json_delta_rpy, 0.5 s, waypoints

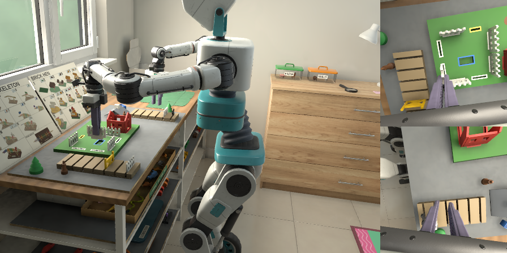R 389 -326 114, 2 4 -100, 95 -31 0, 24. L 533 148 110, 0 0 -100, -4 -100 0, 5. Base. Camera 8 1444 641, 10 -93 -34, -99 -13 5

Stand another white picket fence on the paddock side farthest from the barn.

{"right": {"position": {"x": -40.9, "y": -55.5, "z": -22.8}, "rotation": {"roll": -2.2, "pitch": 1.4, "yaw": 14.0}}, "left": {"position": {"x": -0.4, "y": 0.1, "z": -0.2}, "rotation": {"roll": -0.1, "pitch": -0.2, "yaw": 0.1}, "grip": 0.00}, "base": {"forward": 0.0, "left": -0.1, "turn_left": 0.0}}
